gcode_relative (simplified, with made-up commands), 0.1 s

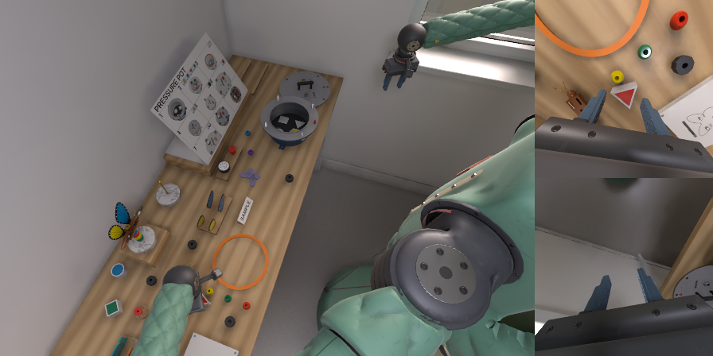R 586 -443 179, 0 0 -100, 45 89 0, 47. L 416 571 53, 0 0 -100, -92 39 0, 60. Base. Camera 126 475 1073, 42 -28 -86, -61 -79 -4

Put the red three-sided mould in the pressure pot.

T2 G91 G1 X0.9 Y-0.2 Z-2.2
